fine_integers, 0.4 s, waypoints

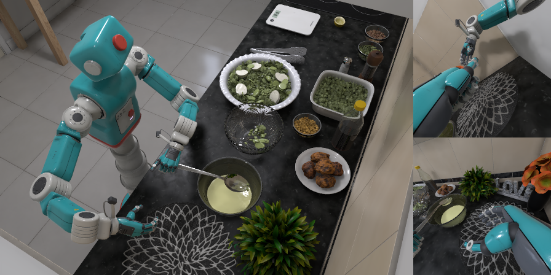R 385 -286 1100, 0 86 -50, 97 -13 -23, 41, tips 10 6 82, 14 56 82, 3 56 82, -8 56 81, -18 58 72. L 323 -144 1030, -12 -57 -81, -26 81 -52, 0, tips 36 -66 51, 15 -31 37, 3 -30 35, -8 -28 32, -20 -28 31. Camera 719 -502 1936, -31 49 -82, 88 48 -4
38483,-28570,110042,-17447,-13334,-7689,4092,988,556,8195,1383,5632,8233,272,5644,8237,-827,5617,8058,-1793,5812,7225,32266,-14440,102977,3260,-28000,8529,0,3567,-6633,5149,1522,-3133,3740,318,-3004,3529,-846,-2824,3152,-1952,-2784,3087

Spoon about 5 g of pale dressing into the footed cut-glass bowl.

38476,-28566,110032,-17447,-13334,-7688,4127,990,514,8183,1412,5547,8270,274,5647,8234,-805,5613,8057,-1790,5810,7226,32736,-14538,102698,3492,-27216,8956,0,3560,-6641,5145,1542,-3386,3616,318,-3269,3415,-857,-3093,3013,-1973,-2936,2961
